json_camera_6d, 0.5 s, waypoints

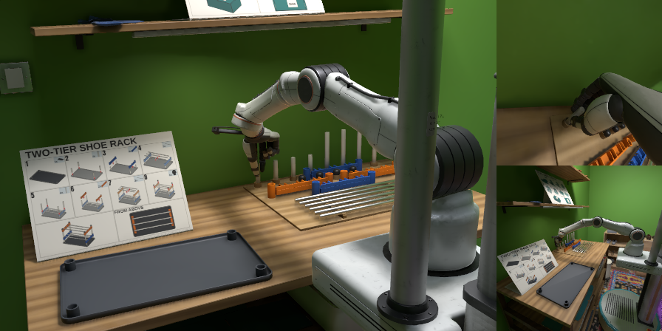R 32 10 1783, 9 87 49, 23 -50 84, 9, tips 21 50 177, 34 79 179, 9 81 178, -14 57 94, -30 55 85. Base. Camera 602, -4 -96 -29
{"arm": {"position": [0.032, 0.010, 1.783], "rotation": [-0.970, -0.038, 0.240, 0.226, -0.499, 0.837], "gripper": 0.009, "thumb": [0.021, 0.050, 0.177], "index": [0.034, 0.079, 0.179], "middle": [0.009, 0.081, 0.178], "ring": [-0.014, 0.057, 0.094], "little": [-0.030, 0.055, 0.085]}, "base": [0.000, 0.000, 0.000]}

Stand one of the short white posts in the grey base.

{"arm": {"position": [0.031, -0.015, 1.774], "rotation": [-0.970, -0.038, 0.240, 0.227, -0.499, 0.837], "gripper": 0.000, "thumb": [0.022, 0.059, 0.174], "index": [0.033, 0.076, 0.177], "middle": [0.009, 0.077, 0.176], "ring": [-0.014, 0.057, 0.087], "little": [-0.029, 0.057, 0.078]}, "base": [0.000, 0.000, 0.000]}
